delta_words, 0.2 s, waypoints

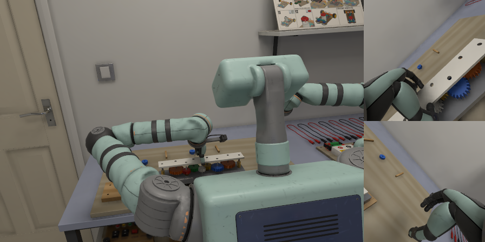R 308 393 849, 0 100 0, -13 0 99, 46, tips 13 10 105, 20 69 105, 6 69 106. L 46 460 786, 8 100 1, 13 0 -99, 23, tips 13 -14 91, 14 -61 92, 5 -38 53. Base. Camera 1382, -2 36 93, 100 6 0

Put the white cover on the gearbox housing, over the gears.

R right 0 open 1t500500500i500500500m500500500 L down 5 tipaway 0 close 15t501490497i502511495m500500500 B500500500
